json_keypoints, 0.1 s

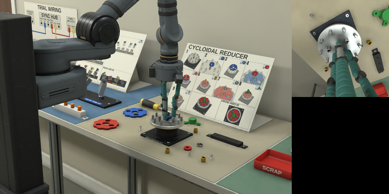R 486 -111 86, 0 0 -100, 96 29 0, 26. Base. Camera -650 -1079 655, 69 65 -32, 69 -72 1
{"arm": {"points": [485.9, -111.2, 206.0, 464.2, -117.9, 85.9, 508.6, -104.7, 86.1]}, "base": [0.0, 0.0, 0.000]}

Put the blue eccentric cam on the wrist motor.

{"arm": {"points": [485.9, -111.2, 202.0, 468.7, -116.6, 82.0, 504.1, -106.0, 82.1]}}
